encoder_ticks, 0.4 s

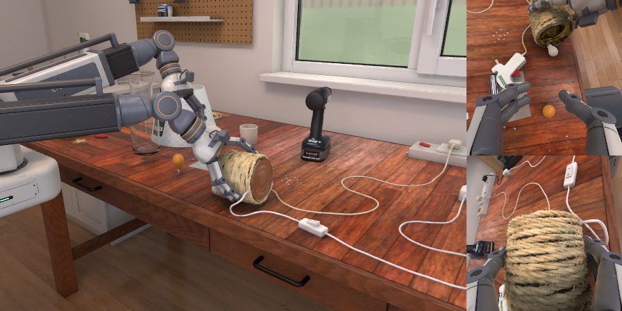R joints -61 91 255 -13 -46 158, 500 551 78, 49 54 -69, 12 -82 -56, 110, tips 0 -62 147, 12 64 147, -12 65 147. L joints 77 105 60 31 -102 11, 272 602 147, 49 -9 -86, -16 -99 1, 43, tips 0 31 146, 12 -29 147, -12 -30 147. Torso joints 483. Camera 1012 -130 422, -59 74 -33, 78 62 0
1357,3086,255,1899,1522,3850,110,0,-62,147,12,64,147,-12,65,147,2929,3246,60,2399,889,2171,43,0,31,146,12,-29,147,-12,-30,147,483

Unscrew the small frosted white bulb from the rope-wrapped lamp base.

1360,3088,259,1877,1469,3966,95,0,-38,148,12,45,150,-12,45,150,2929,3246,60,2399,889,2171,44,0,31,146,12,-30,147,-12,-30,147,483
